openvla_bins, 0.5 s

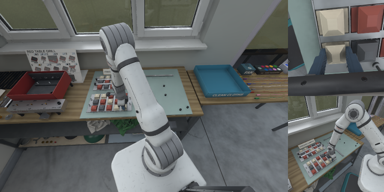R -158 79 901, 0 61 79, -4 -79 61, 35. Base. Head -27 52. Camera 793, 0 -62 -79

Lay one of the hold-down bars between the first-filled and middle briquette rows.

128 125 124 128 128 128 117 128 128 128 128 128
